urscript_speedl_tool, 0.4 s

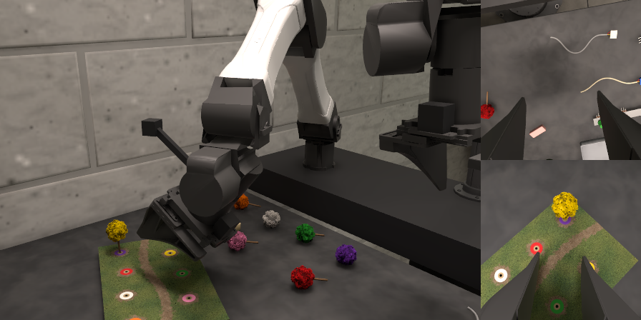R -132 311 632, -56 80 24, 49 8 87, 44. L 270 203 504, 6 100 -4, 58 -7 -81, 75. Camera 390, 0 31 95, 100 1 0

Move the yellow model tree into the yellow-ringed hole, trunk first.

speedl(in_tool([0.007, -0.008, 0.007, 0.02, 0.01, -0.02]), a=5) # right
rq_move(105) # right
speedl(in_tool([0.000, 0.000, 0.000, 0.00, 0.00, 0.00]), a=5) # left
rq_move(0) # left
